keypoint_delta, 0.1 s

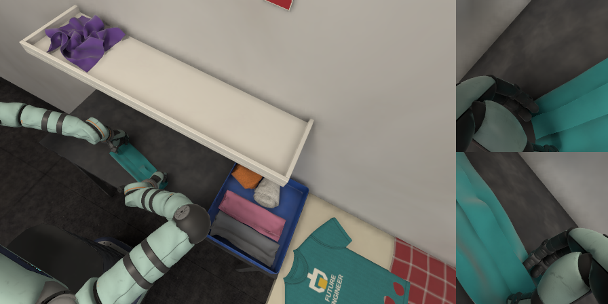R -168 956 327, 1 100 2, 42 -2 91, 31, tips 13 16 105, 18 59 106, 4 59 105. L -340 946 478, -9 97 -22, -39 -24 -89, 43, tips 13 -12 104, 18 -67 105, 3 -67 105. Base. Camera 1776, 10 89 45, 99 -12 0

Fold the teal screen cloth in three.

R505497511490494480486504471t500502500i500501500m500502500 L500500500t500500500i500500500m500500500 B500500500
